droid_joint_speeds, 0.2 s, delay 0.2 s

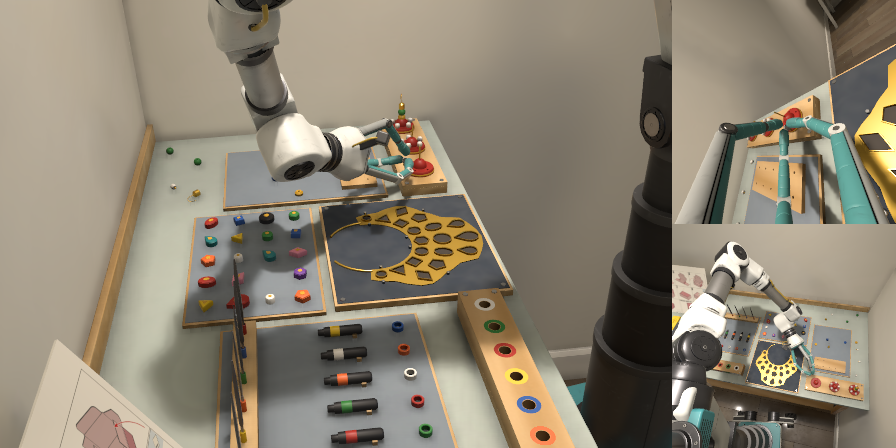R joints -40 90 -89 102 -10 40 137, -315 -316 67, -49 77 -41, 25 -32 -91, 7, tips 0 -9 200, 9 5 200, -9 5 200. Torso joints 435. Base. Camera 787 -716 658, -83 21 -53, 27 96 -4

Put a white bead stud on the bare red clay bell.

[0.00, -0.01, 0.00, -0.01, -0.01, -0.01, 0.02, 1.00, 0.000, 0.000, 0.000, 0.000, 0.000, 0.000, 0.000, 0.000, 0.000, 0.000, 0.000, 0.000, 0.00]
